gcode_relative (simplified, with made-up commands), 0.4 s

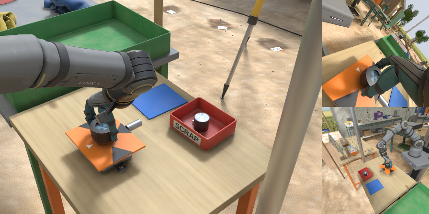R 464 94 76, 1 0 -100, -38 93 0, 65, tips 13 1 105, 17 78 106, 4 78 106. Base. Camera 332 -520 616, 32 72 -61, 92 -40 1

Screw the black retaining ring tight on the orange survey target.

G91 G1 X1.3 Y-0.4 Z-0.7 A0.2 B0.3 C45.8 S65.0
